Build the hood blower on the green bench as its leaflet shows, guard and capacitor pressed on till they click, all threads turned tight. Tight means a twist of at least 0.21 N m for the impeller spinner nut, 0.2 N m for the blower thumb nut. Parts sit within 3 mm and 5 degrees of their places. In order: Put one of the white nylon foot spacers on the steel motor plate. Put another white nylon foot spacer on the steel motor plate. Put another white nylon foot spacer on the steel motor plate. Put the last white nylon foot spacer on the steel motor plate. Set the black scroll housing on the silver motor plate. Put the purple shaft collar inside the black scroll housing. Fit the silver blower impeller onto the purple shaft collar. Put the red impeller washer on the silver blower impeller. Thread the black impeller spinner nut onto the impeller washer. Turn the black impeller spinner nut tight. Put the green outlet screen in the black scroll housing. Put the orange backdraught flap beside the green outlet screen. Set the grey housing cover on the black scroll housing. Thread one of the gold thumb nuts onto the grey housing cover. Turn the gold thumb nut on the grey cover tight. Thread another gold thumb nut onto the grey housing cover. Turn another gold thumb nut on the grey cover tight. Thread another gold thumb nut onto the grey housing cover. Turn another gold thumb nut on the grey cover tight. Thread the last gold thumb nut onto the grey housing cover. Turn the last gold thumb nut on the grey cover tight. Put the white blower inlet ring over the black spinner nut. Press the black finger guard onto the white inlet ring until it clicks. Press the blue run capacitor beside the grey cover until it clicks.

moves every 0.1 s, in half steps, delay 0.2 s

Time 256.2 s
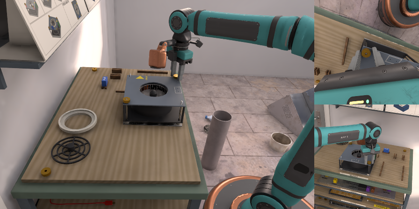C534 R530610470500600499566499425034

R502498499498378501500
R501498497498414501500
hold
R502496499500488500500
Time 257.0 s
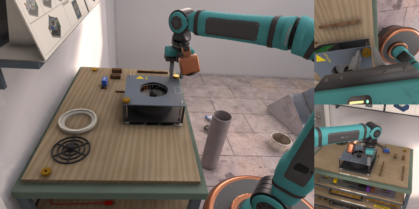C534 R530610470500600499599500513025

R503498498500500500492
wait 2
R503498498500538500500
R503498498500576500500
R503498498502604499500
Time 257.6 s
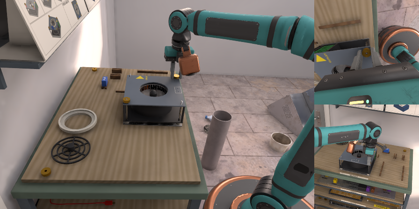C534 R530610470500600499599500512025

R503498498502610499500
R503498498502610499500
R503498498500610500500
R503498498500602500500
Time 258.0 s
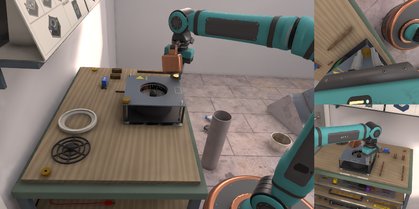C534 R530610470500600499589499454025

R503498498500594500500
R503498498499588498500
R503498498499588498500
R505498497499586498500
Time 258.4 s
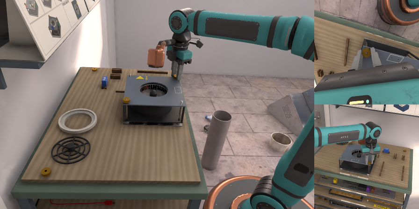C534 R530610470500600499547499412025

R505498497501586497500
R505498497501586497500
R505498497501588497500
R505498497500586500500
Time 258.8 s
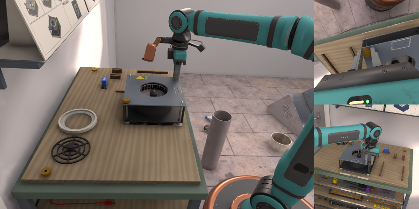C534 R530610470500600499496499400025

R505498497500586500500
R504498495502586499500
R504498495501588497500
R504498495501586497500
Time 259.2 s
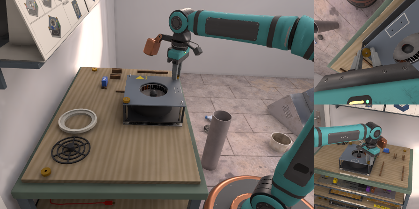C534 R530610470500600499447499415025

R504498495501586497500
R504498495501586497500
R504498495501584497500
R504498495499568498500
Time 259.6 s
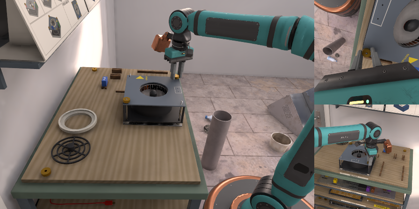C534 R530610470500600499412499453025

R504498495499550498500
R504498495499536498500
R504498495499530498500
R504498495499530498500
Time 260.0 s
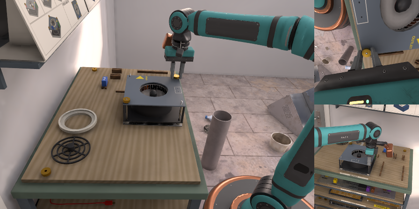C534 R530610470500600500400500490025

R504498495499530498500
R502498496499530498500
R502498499500496500500
hold
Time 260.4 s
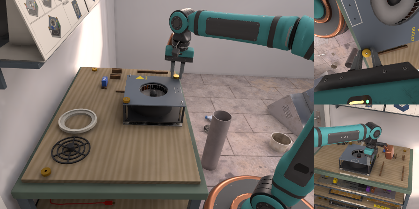C534 R530610470500600500400500508025

R502498499500486500500
hold
hold
R501498497500522500490
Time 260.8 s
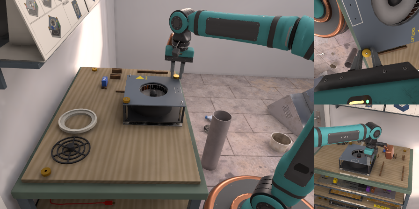C534 R530610470500600500400500504025

R501498497500546500500
R501498497500564500500
R502498499500564500500
R502498499500544500500
hold
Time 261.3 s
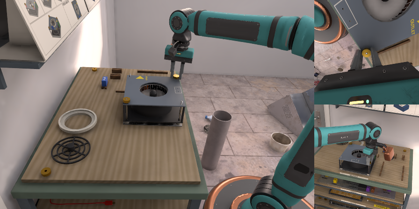C534 R530610470499600500403500525025

R502498499500508500500
hold
hold
R501498497500518500500
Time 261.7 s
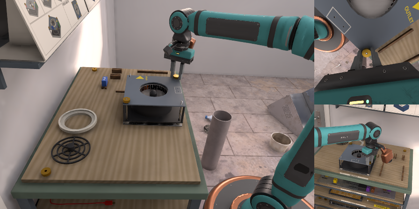C534 R530610470500600500410500543025

R501498497500536500500
R501498497500550500500
R502498499500550500500
R502498499500536500500
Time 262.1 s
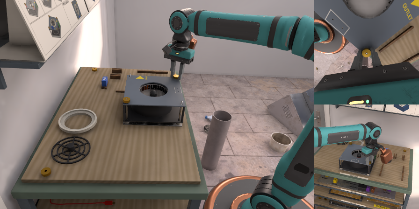C534 R530610470500600500414500550025

hold
hold
hold
R501498497500522500500
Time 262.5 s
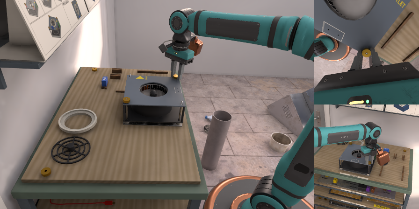C534 R530610470500600500427500568025

R501498497500544500500
R501498497500560500500
R502498499500560500500
R502498499500544500500
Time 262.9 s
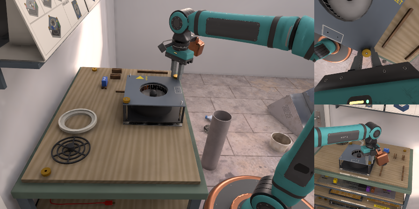C534 R530610470500600500434500576025

hold
hold
hold
hold
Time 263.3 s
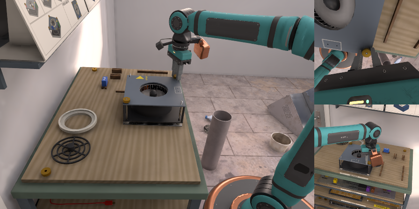C534 R530610470500600500457500590025

R502498499498530501500
R502498499500552500500
R502498499500548500500
R502496499500526500500
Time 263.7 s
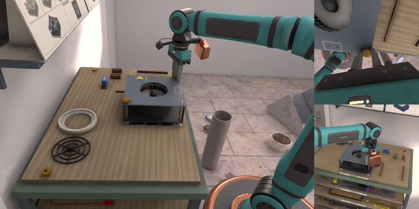C534 R530610470500600499465500594025

hold
hold
hold
R502496499500502500510
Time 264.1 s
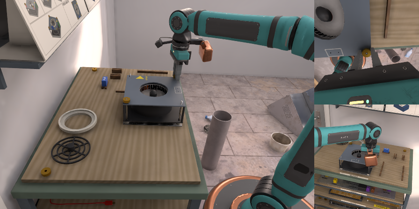C534 R530610470500600499481500598024

hold
hold
hold
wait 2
R502480499
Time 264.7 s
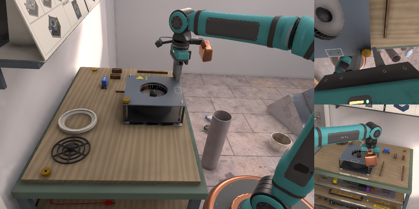C534 R530610470500600499481501598034

R498464501501498502500
R482456509501492502500
R463462519501484502507
R430476538500470507500
R402488554501458513500
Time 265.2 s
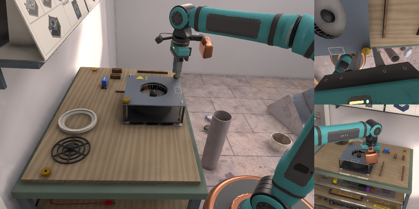C534 R530605470499600500480500598034

R382500564502444522500
R371508566506436527500
R368514564510430534500
R365518561515428538500
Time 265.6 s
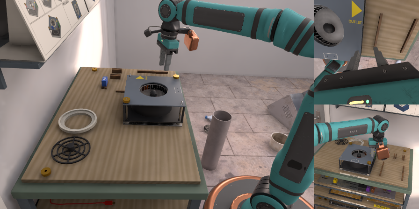C534 R514603479493600499458498591041

R364520559519426540500
R363522557523426540500
R364526555526426536500
R366530554530428531500
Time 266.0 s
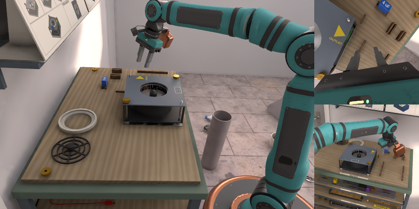C534 R490606490473596499426480564041

R369536551532430524500
R372540552533434514500
R377548553531438504500
R387556557528444492500
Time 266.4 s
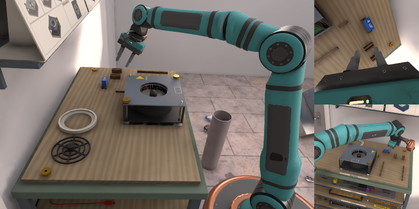C534 R466612500457590498412458521041

R401564564523452476500
R414560565518460462500
R425542558510474453500
R435522547506488451500
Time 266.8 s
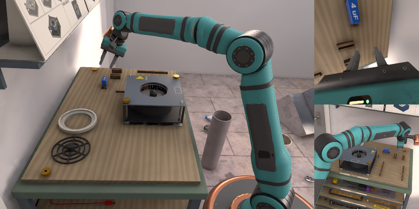C534 R446621511461592498410462482041

R451506531504498455500
R463498519502502463500
R479494509502502477500
R492494503
